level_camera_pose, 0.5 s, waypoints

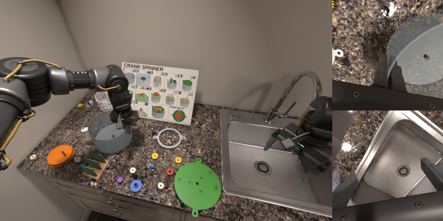R 377 461 251, 0 100 0, -54 0 84, 110. L -177 586 472, 1 100 -1, -98 1 19, 3. Base. Camera 673, 0 69 72, 100 0 0
R594615313500600500446500584110 L456646368501600499402501519003 B500500500

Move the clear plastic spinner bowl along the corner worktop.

L462649367500600500401500513000
